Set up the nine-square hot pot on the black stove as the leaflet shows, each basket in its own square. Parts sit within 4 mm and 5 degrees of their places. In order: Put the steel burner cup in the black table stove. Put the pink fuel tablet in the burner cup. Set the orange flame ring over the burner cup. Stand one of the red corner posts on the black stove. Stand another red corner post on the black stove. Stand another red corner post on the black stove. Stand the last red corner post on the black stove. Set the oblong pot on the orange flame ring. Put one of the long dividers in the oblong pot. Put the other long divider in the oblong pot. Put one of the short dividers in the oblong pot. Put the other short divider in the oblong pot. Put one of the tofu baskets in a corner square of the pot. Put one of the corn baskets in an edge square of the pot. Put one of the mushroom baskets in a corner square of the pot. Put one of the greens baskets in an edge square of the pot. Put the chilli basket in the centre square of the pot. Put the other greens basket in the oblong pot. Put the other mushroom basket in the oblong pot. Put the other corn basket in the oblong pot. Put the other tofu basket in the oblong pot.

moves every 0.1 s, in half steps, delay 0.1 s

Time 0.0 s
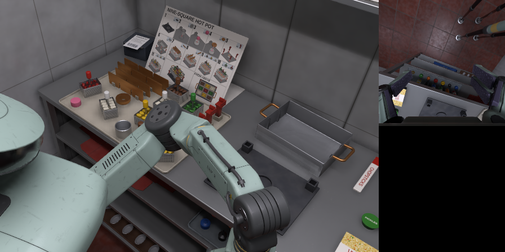C542 R534682337500600500404500529120e495646414

hold
R491498516
R475498541
R456496572
R440494600
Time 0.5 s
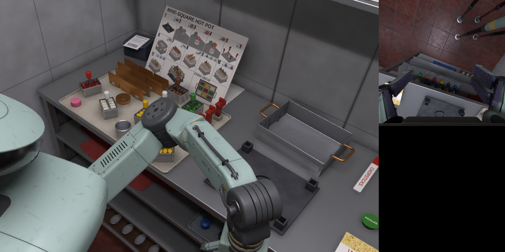C542 R531682343500600500404500529120e492647418

R432492614
R428492616e401522586
R428492621e376508580
R426492620e358496567
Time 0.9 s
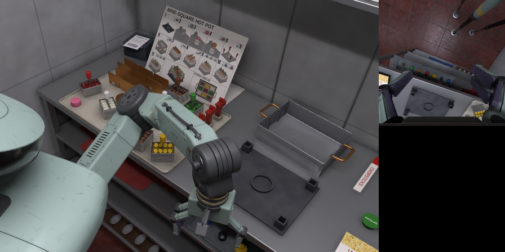C542 R516680366501600500404501530120e474651436

R425492621e351500556
R426492620e347502541
R426492617e340496523
R424492613e339494505
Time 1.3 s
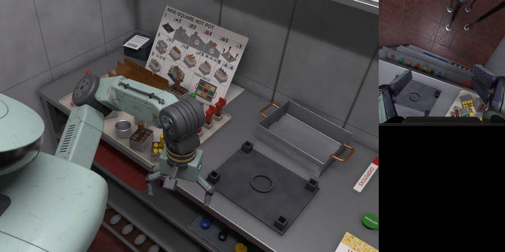C542 R498679394501600499404501529120e434652449

R416492610e341496489
R410490608e334490469
R404490606e339490452
R403490597e357496444
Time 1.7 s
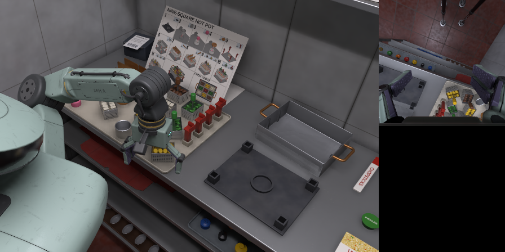C542 R482677413501600499404501529120e408652446

R395490594e360490426
R391490586e376488415
R386490582e388490409
R384490576e405494410
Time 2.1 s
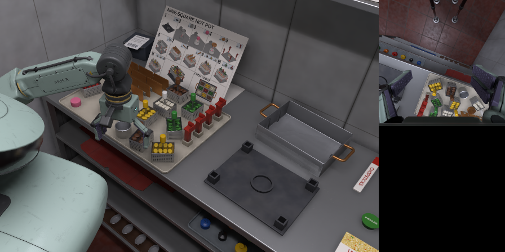C542 R460675432501600499404501530120e379651431

R379488572e416488402
R378490564e433486403
R376490560e444492414
R374490556e457492421
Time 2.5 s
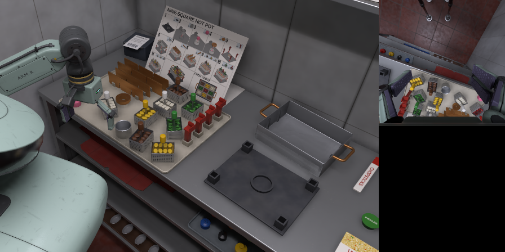C542 R434673446501600499404501530120e362649411

R369490555e465492427
R372490552e475500444
R395492544e485500464
R422494534e492498477
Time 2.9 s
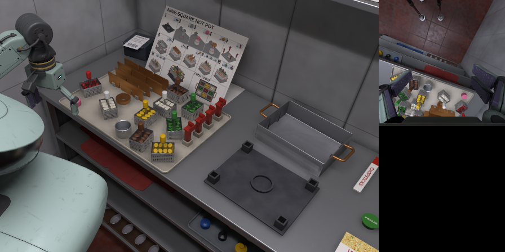C542 R407671456501600499404501530120e354649396

R452496521e497496488
hold
R498500503
hold
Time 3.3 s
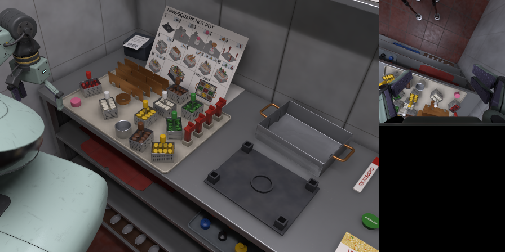C542 R399670459500600500404500530120e353649393

hold
hold
B501501499
B506504494
B516509484
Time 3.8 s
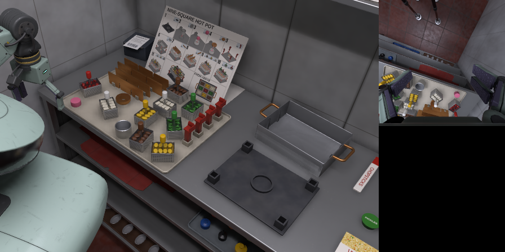C542 R399670460500600500404500530120e353649393

B528516473
B539521464
B548526456
B554529449
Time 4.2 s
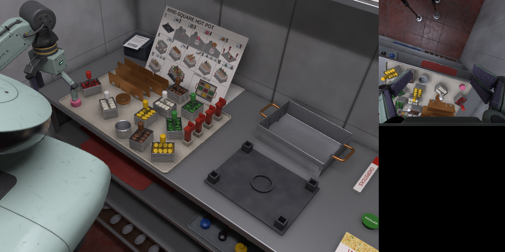C542 R409670475500600500407500538120e356649409

B557530446
B557530446
B555529448
B552528451
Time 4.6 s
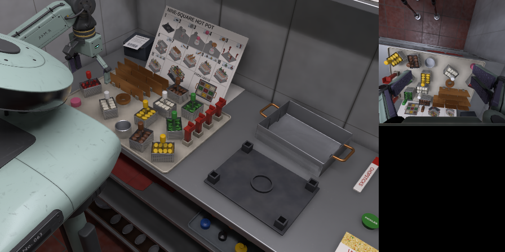C542 R430670500500600500414500552120e368649443

B545524458
B537520465
B527515474
B516509484
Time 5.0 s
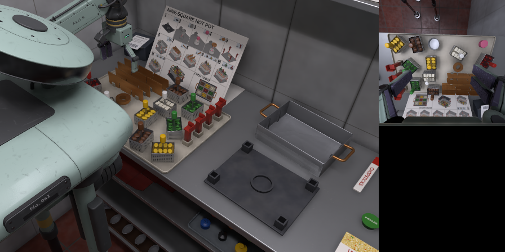C542 R449670518500600500421500561120e381649470

hold
hold
hold
hold
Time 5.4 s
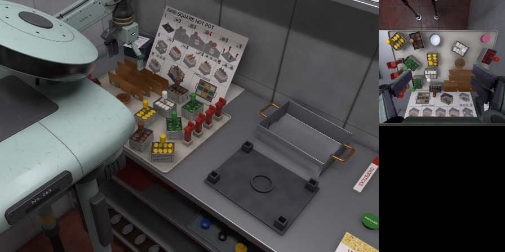C542 R452670519500600500422500563120e385649475

hold
hold
hold
R497516488500510500460e488498486
R494538471500524500500e474502471
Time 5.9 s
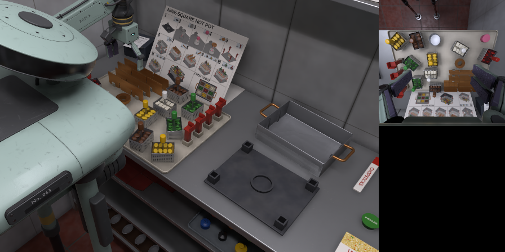C542 R452670519500600500422500563120e385649475

R487562450500538500500e459524467
R485580436500548500500e451532459
R485594434500552500500e449544457
R487604440498548499500e456534452
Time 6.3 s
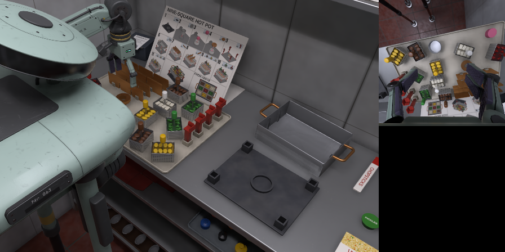C542 R450682510500600500440499580097e377652468

R489608457498536499500e463538463
R493606472498522499500e473542480
R498584486498510499500
R499558494
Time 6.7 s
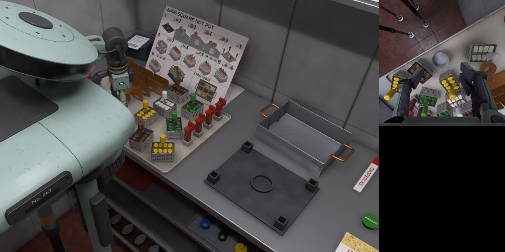C542 R448705501500600500464500593080e369661461

R498528499
hold
hold
hold
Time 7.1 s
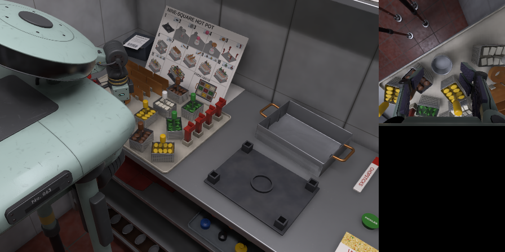C542 R448712500500600500465500594080e368665461

R500518500502500501500
R500538500
R501550498
R503552500e496520502
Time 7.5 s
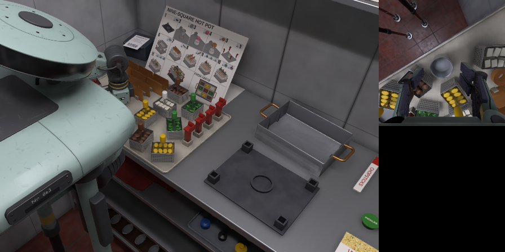C542 R448717500500600500465500594080e367667461

R500546500
R500536500
R500520500
hold
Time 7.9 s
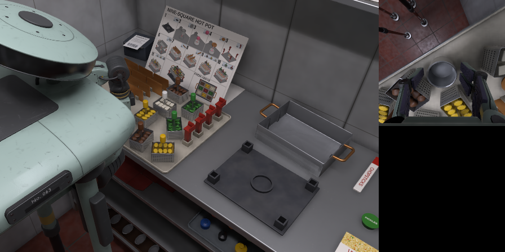C542 R448727500500600500465500594080e367672461

hold
hold
R500500500500500500471
hold
hold
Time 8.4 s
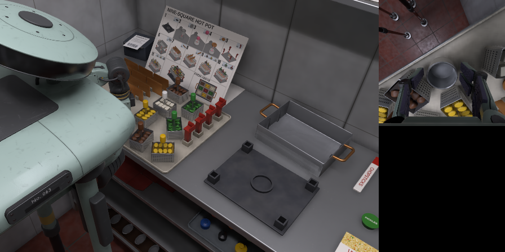C542 R448727500500600500465500594079e367672461

hold
hold
hold
hold
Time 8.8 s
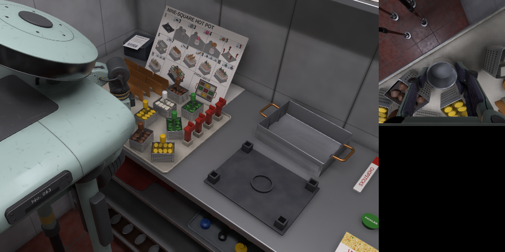C542 R448727500500600500465500594059e367672461

hold
R500484500500500500490
R500456500
R501422498e510458497
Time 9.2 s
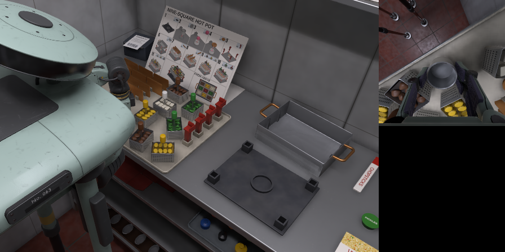C542 R448726500500600500465499594058e367672461

R507390498e516440499
R527382487e526434512
R559396471e542430531
R589430457e558428546
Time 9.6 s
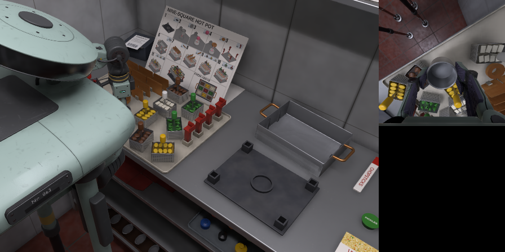C542 R450705499500600501465499594058e370661461

R612468446
R621492441e586472586
R623502439e601502605
R623506439e614504602
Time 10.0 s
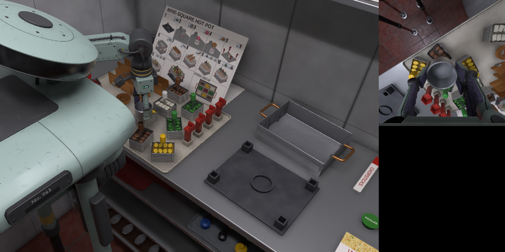C542 R472696489499600501465499594058e384649475

R623506439e628498590
R624504440e640502579
R624504440e647502564
R625506439e657510554
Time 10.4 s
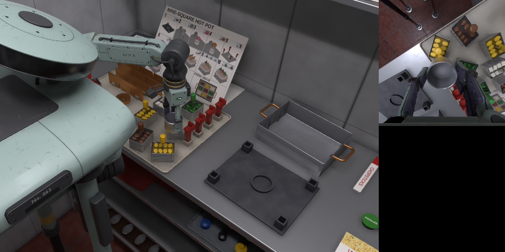C542 R497697477499600501465499594058e411648494

R623506439e654506535
R623504439e656516521
R624504440e652510503
R625506439e644496485
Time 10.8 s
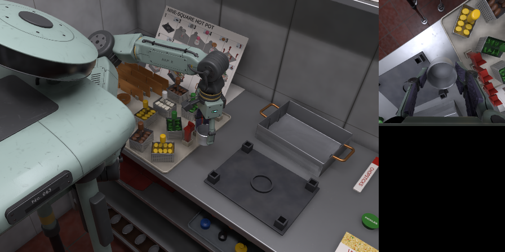C542 R523698464499600501465499594058e444650503

R623506439e639504474
R625508439e643524469
R625518439e634526460
R607544447e603524462
